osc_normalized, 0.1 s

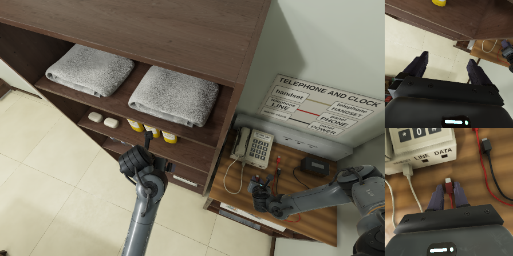R 254 -434 799, 41 -49 -77, -77 -64 0, 28. L 458 -19 1106, 15 -23 -96, -65 -76 8, 94. Base. Camera 218 -31 1773, 43 -23 -88, -47 -88 0

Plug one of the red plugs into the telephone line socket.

[0.000, 0.000, 0.000, 0.000, 0.000, 0.000, 1.00, 0.000, 0.000, 0.000, 0.000, 0.000, 0.000, -1.00, 0.000, 0.000, 0.000]
